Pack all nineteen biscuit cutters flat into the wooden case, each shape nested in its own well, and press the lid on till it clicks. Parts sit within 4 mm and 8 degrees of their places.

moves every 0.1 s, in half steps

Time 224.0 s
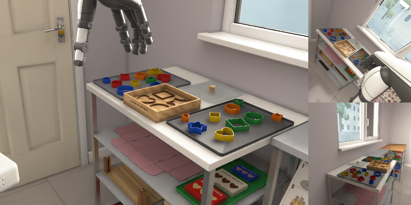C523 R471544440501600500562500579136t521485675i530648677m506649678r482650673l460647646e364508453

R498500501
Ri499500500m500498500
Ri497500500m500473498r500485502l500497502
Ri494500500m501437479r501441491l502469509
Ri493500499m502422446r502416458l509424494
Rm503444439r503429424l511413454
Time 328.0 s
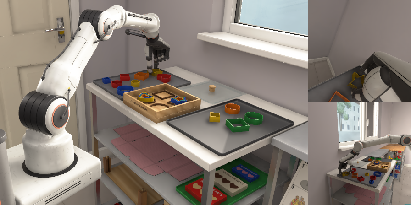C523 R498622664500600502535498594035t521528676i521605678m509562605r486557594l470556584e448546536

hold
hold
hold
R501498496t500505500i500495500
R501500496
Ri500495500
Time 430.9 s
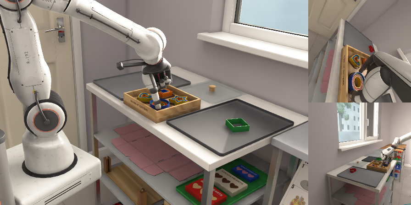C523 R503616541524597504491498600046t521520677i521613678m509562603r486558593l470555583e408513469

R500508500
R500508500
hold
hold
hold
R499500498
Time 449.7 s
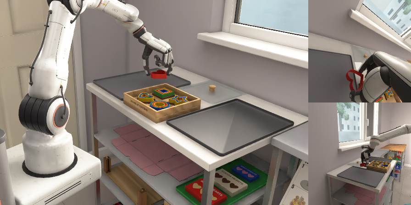C523 R505609609503600503600497502045t522520677i521611678m509562603r486557592l469556583e432521508

R483500453496556501500
R485500450496556501500
R485500452496554501500
R483500453496556501500
R483502453497556503500m500500501
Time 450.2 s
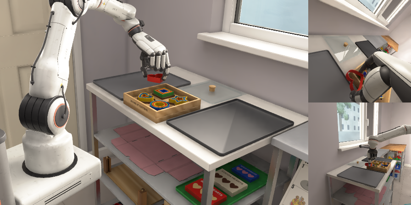C523 R500609595504600501585497447045t521520677i521611678m509562603r486557592l470556584e432523512

R485500450497556503500
R485500450497556503500
R485502450497556503500
R485502452497554503500
R485502450497558503500
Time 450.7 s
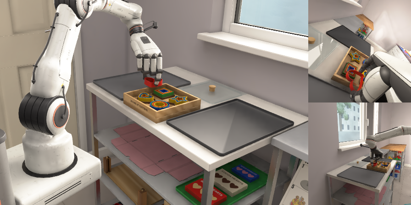C523 R496609582502600499546498411045t521520677i521611678m509562604r486557592l470556584e435525516

R485500450497558503500
R483500453499554502500
R485500450499556502500
R485500450499556502500
R486500454499552504500t501502500
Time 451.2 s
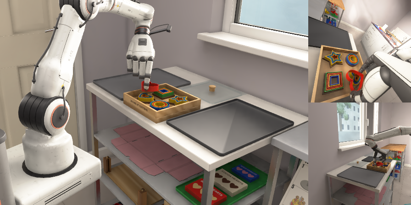C523 R492609571501600499500499400045t521520677i521611678m509562604r486557592l470556584e439526515

R488506462497540505500
R490514472497530503500
R493516483499518502500
hold
hold
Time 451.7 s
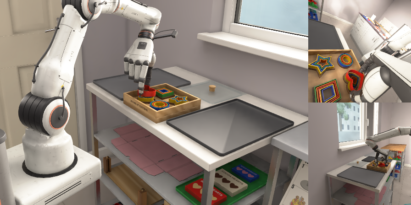C523 R490612565499600498476498403045t522520677i521611678m509562604r486557592l470556584e442526513

hold
R498500494499500496500
R495502491500498492500
R494502491500498494500
R496504493
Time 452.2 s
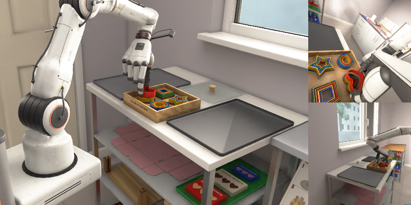C523 R489612564503600498477498403045t522520677i521611678m509562604r486557592l470556584e440525512

R499510496499500498500
R499512498
R498512501
R498512501
R499508498t499501500
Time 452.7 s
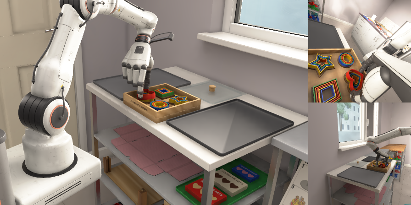C523 R489616564504600497477498403045t522520677i521611678m509562604r486557592l470556584e440525513

R499504496
hold
R499498498
hold
hold
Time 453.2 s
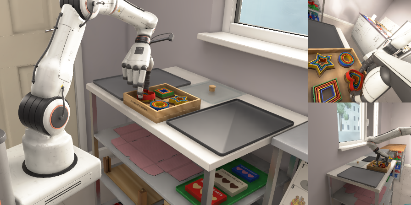C523 R489616564504600497477498403045t521520677i521611678m509562604r486557592l470556584e440525513

R503498497506498513500
R508500498508498523500
R507504496505500517500
R501508498t501502500
R498508499
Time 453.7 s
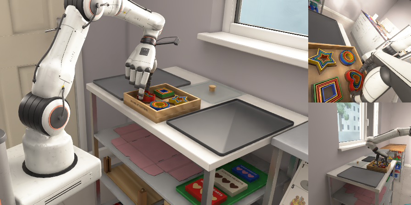C523 R489618564492600501478499403045t521520677i521611678m509562604r486557592l470556584e443526513

R499506498
R499504498
hold
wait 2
Rt500501500i500499500
R501500498t501500500i500499500
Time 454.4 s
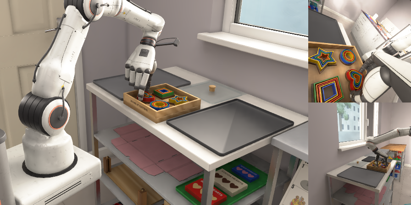C523 R489619564492600501478499403045t521520677i521611678m509562604r486557592l470556584e444526513

Rt500499500i500501500
Rt500498500i500502500
Rt500497500i500503500
Rt500497500i500503500
R499488498t500499500i500503500r500500501
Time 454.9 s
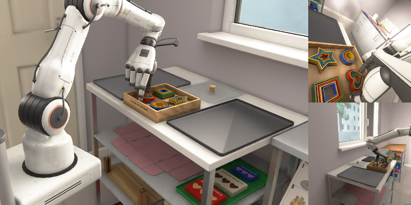C523 R489619564492600501478499403050t522517677i521614678m509562604r486557592l470556584e444526514

R499478498m500500501l500500501
R499466498
R498462499
R499476498
R499492498
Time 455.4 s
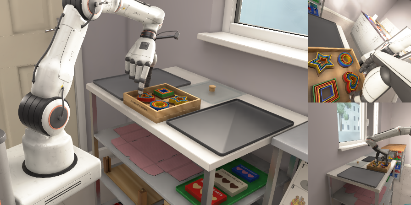C523 R489611564492600501478499403050t522517677i521615678m509562605r486557593l470556584e443525512

Rr500500501
hold
R501498498t499503500i500497500
R511492503501492502500t499508500i500492500
R521488509501480502500t500512500i500488500
R538492517502466499500t500511500i500488500
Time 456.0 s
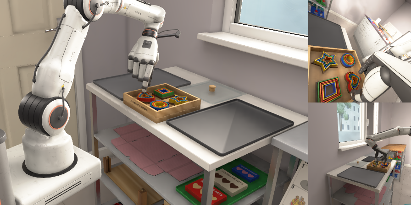C523 R493610566491600500488499401037t521526677i521606678m509562605r486557594l470556585e443526513

R550498524502454499500t500504500i500494500
R557500528502448499500t500504500i500496500
R560498530502448499500t500501499i500497499
R560498532504446499500t501506499i501493499m500500498r500500498l500500498
R563498533505444497500t500502500i500498500m500500501r500499500l500499500
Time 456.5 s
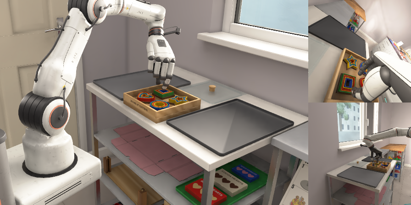C523 R509610574490599497537501407026t521533676i522598678m509562604r486557593l469556584e445529518

R560498532505444497500t500504499i500496499m500500499r500500499l501500499
R560498532505444497500t500499500i500502500m500500502r500500501l501500501
R560498532505444497500i500502500
R560498532505444497500
R560496530507446496500
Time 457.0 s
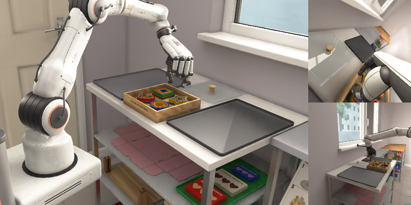C523 R526610583492600495579503439027t521533676i522600678m509562606r486557594l470556585e446529517

R560496530507446496500i499500500
R560496530507446496500
R560498530507444496500
R560498530507444496500
R560496530509446495500
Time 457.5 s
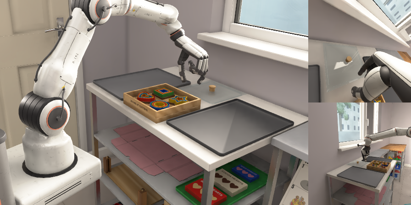C523 R543610592496600494599503488027t521532676i521600678m509562606r486557594l470556585e449529514

R560496530509446495500
R559496528509446495500
R559498528509446495500
R562498529509446495500
R557506528509450495500
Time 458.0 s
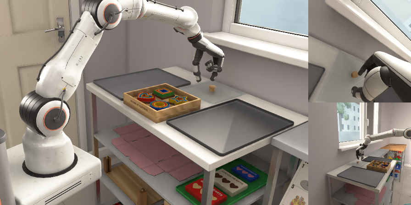C523 R560611600500600497592501539027t521532676i521600678m509562606r486557594l470556585e457532512

R552514523509456495500
R540518516508466498500
R527516509508478498500
R514510505
R502502501504498499500
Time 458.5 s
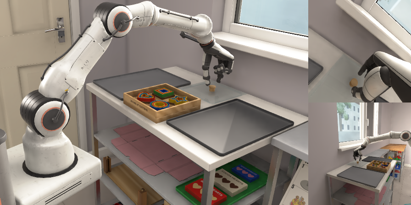C523 R568615604502600500581499559027t521532676i521600678m509562606r486557594l470556585e465538513

hold
hold
hold
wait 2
R498496499
hold
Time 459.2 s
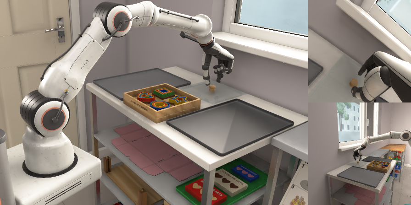C523 R568615604502600501581498559027t521532676i521600678m509562606r486557594l470556585e465537513

hold
hold
R496510499501500498500
R493522498501498498500
R495530497
R499528496
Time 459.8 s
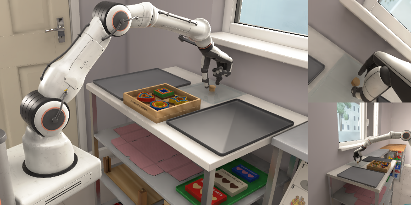C523 R567619604503600502580497560027t521532676i521600678m509562606r486557594l470556585e465537513

R499522498
R499512498502500499500
R498506499
hold
hold
Rt500505500i500495500
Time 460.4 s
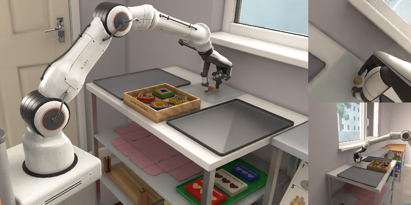C523 R567623604503600502580496560027t521533676i521600678m509562606r486557594l470556585e465537513

R499502498t500510500i500490500
Rt500511500i500489500
Rt500505499i500496499m500500499r500500499l500500499
Rt501511498i501491498m500500496r500500496l500500497
Rt501516496i502486496m500499495l501500496
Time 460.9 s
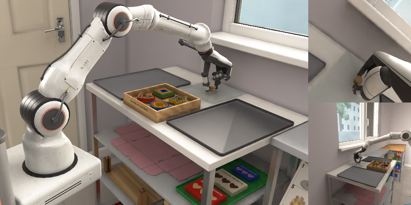C523 R567623604503600502580497560015t521540676i522591678m509562605r486557593l470556583e465538513

Rt501516496i502485496m500500495r500500496l501501496
Rt501516496i502484495m500500495r500500496l501501496
Rm500500495r500500496
R499498498m500500496r500501496l500501497
R499486498m500500496r500501496l500501497
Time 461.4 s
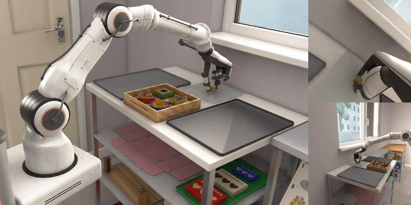C523 R567623604502600502580497560011t521544676i522589677m509562597r486557587l470557578e465538513

R499468498m500500496r499501496l500501497
R499446498m500500496r499501496l500501497
R500434500m500500496l500501497
R500432500
R495440497m500502498r500502498
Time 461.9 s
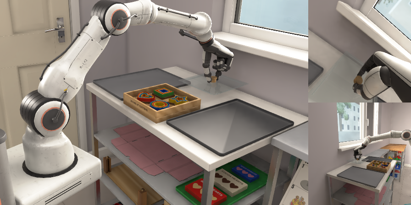C523 R567610604503600502580496560011t521544676i522589677m510562591r486558581l469559573e464536512

R487460489
R474484480
R456498466
R441496456
R432494448
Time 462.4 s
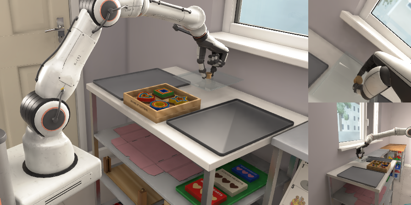C523 R560606599503600503580496560011t521544676i522589677m510564590r486560580l469559573e455527505

R427496445
R430498446
R430498446
R427498445
R427496445
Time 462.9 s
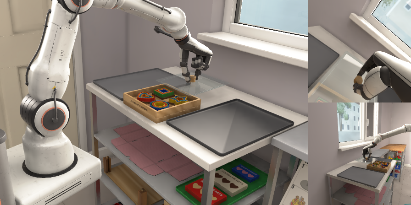C523 R539605582504600503580495560011t521544676i522589677m510564590r486560580l469559572e438516490

R429498444
R429498444497498505500
R429496444
R432496446
R432498448
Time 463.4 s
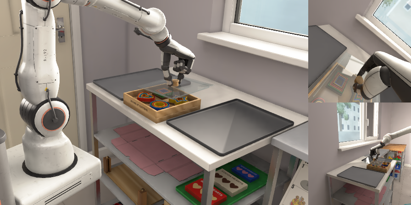C523 R519605567503600503580496560010t521544676i522588677m510564590r486560580l469559572e420513475

R440498454
R456504466
R472512479
R487510489
Rt502515496i502486496m499500499r499501499l500501500
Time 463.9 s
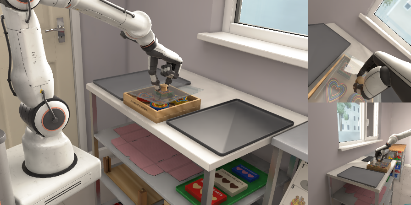C523 R508608559503600503580496560009t521545676i522587677m510564590r486560580l469559572e411513467

hold
hold
hold
hold
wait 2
R500494500503500505500t503514496i502487496
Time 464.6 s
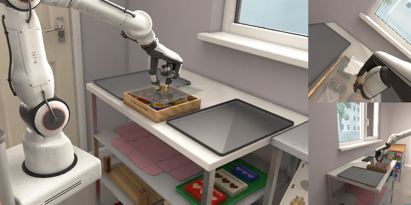C523 R508607559502600502580497561009t521545676i522587677m509564589r485561579l469560572e411513468

R501492502509500510500
R499498502509500510500
R498508501509502510500
R498506501
R500500500502500501500
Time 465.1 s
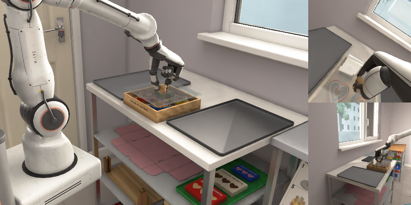C523 R508608560494599509580500560009t522545676i522587677m509564589r485561579l469560572e412513469

hold
R499498498
hold
hold
R498502499498500501500
R495508497496500499500
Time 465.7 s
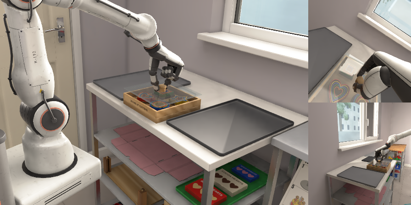C523 R507609560494599508580500560009t522545676i522587677m509564589r485561579l469560572e412513469

R495510497
R498508499
hold
R501500498
hold
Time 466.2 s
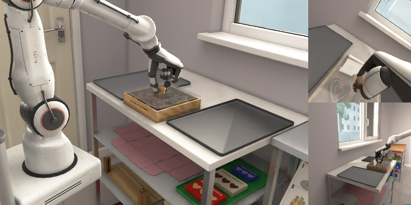C523 R507611560494600507580500560009t522545676i522587677m509564589r485561579l469560572e413513469

hold
hold
R500500500500502500500
R498504501
R498506501
R500506500
